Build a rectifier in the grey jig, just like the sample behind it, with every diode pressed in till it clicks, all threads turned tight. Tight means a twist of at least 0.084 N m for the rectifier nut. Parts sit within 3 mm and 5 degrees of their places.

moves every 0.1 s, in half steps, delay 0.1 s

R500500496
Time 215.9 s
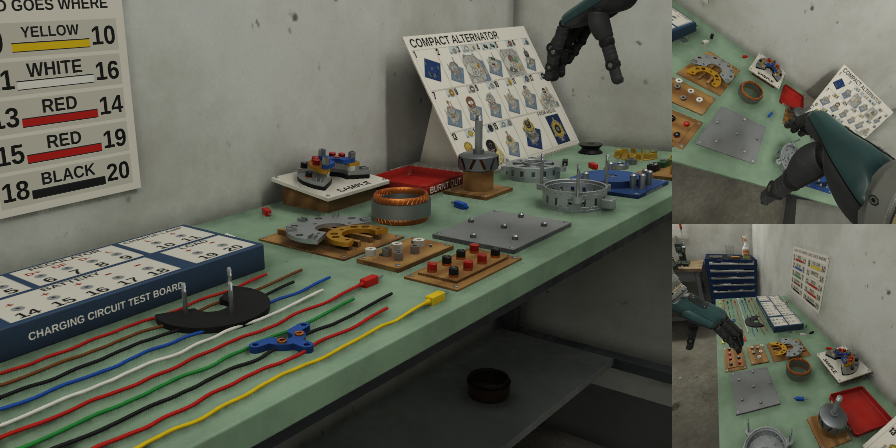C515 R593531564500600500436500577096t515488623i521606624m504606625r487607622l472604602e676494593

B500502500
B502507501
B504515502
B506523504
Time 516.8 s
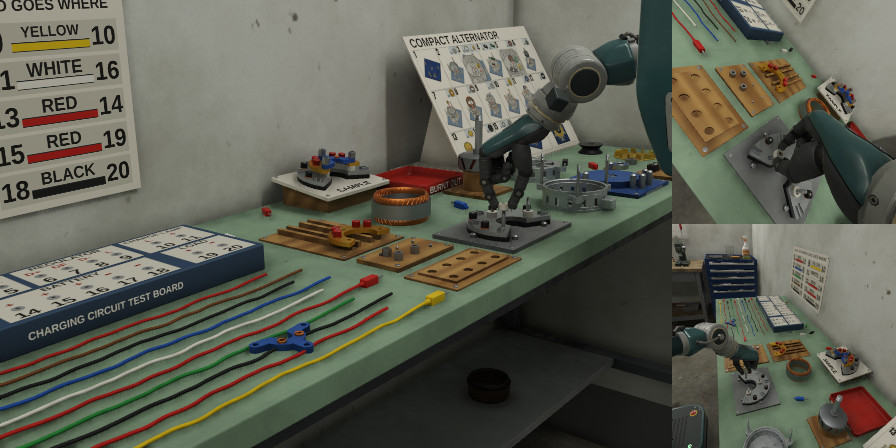C515 R563578560500600500406500534004t515533624i516560626m507544566r490542559l479540553e666511546

R500504498
R502510498
R502514496
R500512498t502506498r500500501
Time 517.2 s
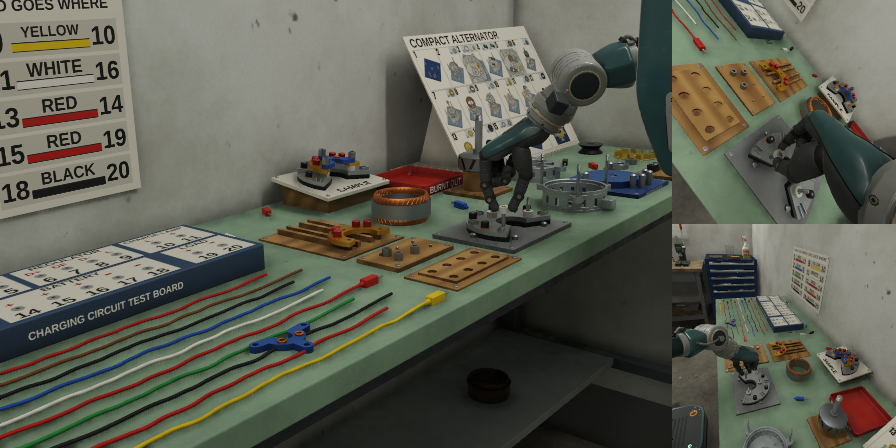C515 R564580560500600500406500534004t515533624i516560626m507544566r490542559l479540553e666511546

R500506498
hold
R500500496
hold
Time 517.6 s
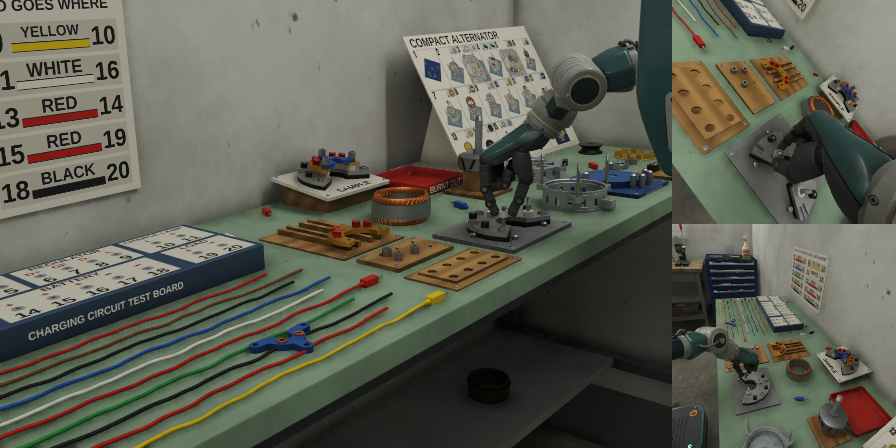C515 R563581560500600500406500534004t516533624i516560626m507544566r490542560l479540553e666511547

hold
R500508498
R500514498t499506499
R500516496
R500512496
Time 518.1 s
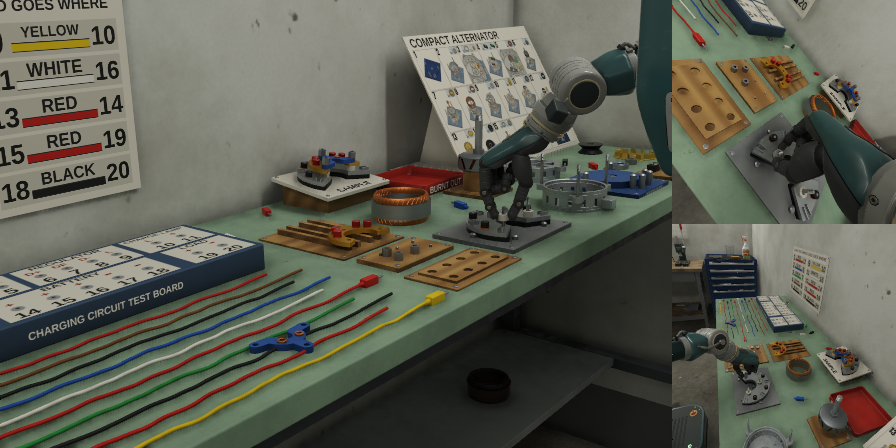C515 R563583560500600500406500534004t516532624i516560626m507544566r490542560l479540553e665512547

R500508496
Rt500505499i500495499
Rt500502500i500498500
Rt500499500i500501500
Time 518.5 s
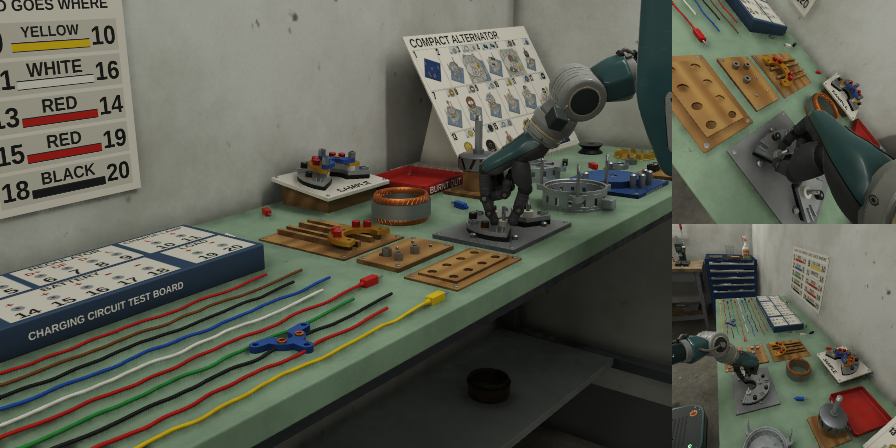C515 R563585560500600500406500534005t515532625i516560626m507544566r490542560l479540553e665512547

Rt500499500i500501500
Rt500498500i500502500
Rt500498500i500503500
Rt500495499i499507499m500500501r500500501l500500501
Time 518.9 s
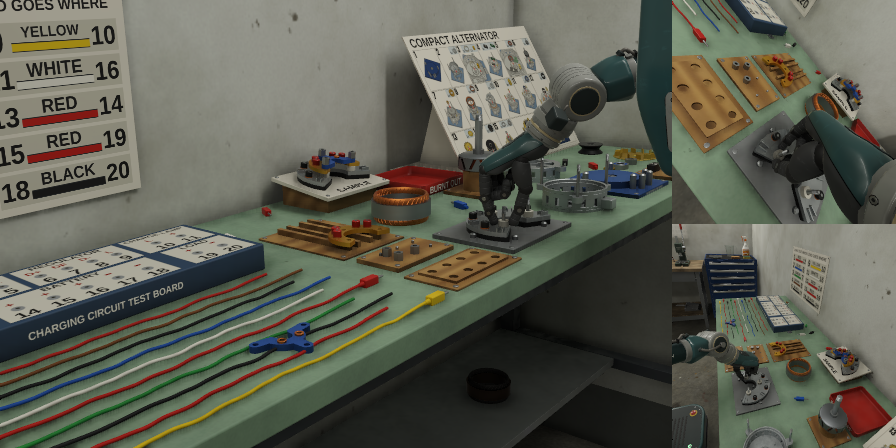C515 R563585560500600500406500534007t515530625i516561626m507544566r490542560l479540553e665512547

Rt500497500i499507499m500499503r500500502l500499503
Rt500499500i499504499m500498504l500499504
Ri500499500m500499504r500500502l500499504
Ri500498500r500500502l501499502
